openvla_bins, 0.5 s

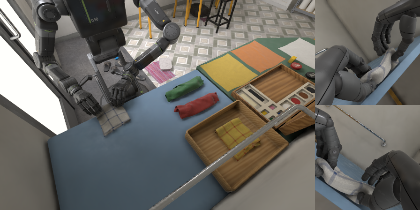R -292 27 750, 58 78 22, 45 -9 -89, 21, tips 15 28 124, 21 65 125, 4 65 125, -13 64 122, -27 66 109. L -221 -6 793, -19 98 11, 19 -7 98, 1, tips 17 -40 123, 21 -57 126, 4 -56 125, -13 -51 121, -28 -53 109. Base. Camera 663, -2 -57 -82

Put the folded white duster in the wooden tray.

128 128 129 128 128 128 0 129 139 125 128 123 126 128 126 127 128 124 128 128 124 128 128 128 128 128 128 128 1 128 128 128 128 128 128 128 128 128 128 128 128 128 128 128 128 128 128
